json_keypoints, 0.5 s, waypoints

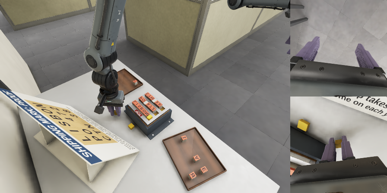R -55 -658 34, 0 0 -100, -91 -42 0, 19. L 531 -57 217, 0 0 -100, 0 100 0, 94. Camera 257 -915 561, -34 57 -74, 87 50 -2
{"right": {"points": [-55.7, -658.2, 154.3, -37.7, -650.0, 34.3, -72.8, -666.3, 34.2]}, "left": {"points": [531.4, -57.1, 336.7, 531.4, 0.0, 216.7, 531.5, -114.0, 216.7]}}

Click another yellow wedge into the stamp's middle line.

{"right": {"points": [19.4, -636.8, 243.7, 27.1, -629.2, 123.8, 12.5, -642.9, 123.7]}, "left": {"points": [531.5, -57.5, 336.8, 531.5, -0.6, 216.8, 531.6, -114.6, 216.8]}}
